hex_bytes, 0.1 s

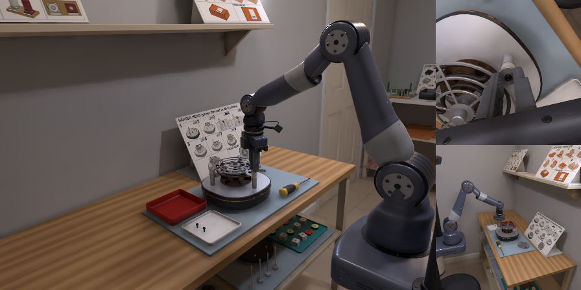R 106 420 1007, 0 100 1, 33 1 -94, 15. Base. Camera 571, -2 31 95, 100 5 0

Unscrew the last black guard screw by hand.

7FF8008007FB80CAD0DC3800800800
